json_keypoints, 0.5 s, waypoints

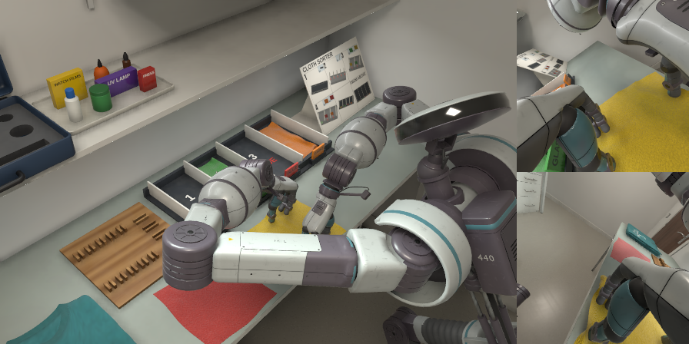R 411 94 20, 0 1 -100, -3 100 1, 38, tips 22 10 154, 30 68 154, 6 68 155. L 582 53 26, 0 -1 -100, -3 100 -1, 40, tips 17 -8 153, 30 -68 154, 6 -68 154. Base. Camera -142 965 1131, 53 -57 -63, -72 -69 2
{"right": {"points": [410.8, 93.7, 140.3, 411.5, 65.6, 20.2, 409.5, 123.4, 20.5], "thumb": [21.7, 10.0, 154.2], "index": [29.5, 68.0, 154.4], "middle": [5.8, 68.5, 154.7]}, "left": {"points": [581.7, 54.0, 146.2, 580.8, 82.6, 25.9, 582.8, 23.0, 26.5], "thumb": [17.3, -8.0, 152.7], "index": [30.0, -67.8, 154.2], "middle": [5.8, -68.3, 154.3]}, "base": [0.0, 0.0, 0.000]}

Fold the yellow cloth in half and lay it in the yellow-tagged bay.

{"right": {"points": [410.4, 93.3, 138.3, 410.9, 65.4, 18.1, 409.1, 123.3, 18.6], "thumb": [22.7, 10.3, 154.8], "index": [29.8, 68.9, 155.1], "middle": [5.8, 68.9, 155.0]}, "left": {"points": [579.4, 54.5, 139.1, 578.3, 83.0, 18.8, 580.4, 23.4, 19.5], "thumb": [17.5, -7.7, 152.7], "index": [30.1, -67.7, 154.0], "middle": [5.8, -69.4, 154.6]}, "base": [-0.1, 0.0, 0.000]}
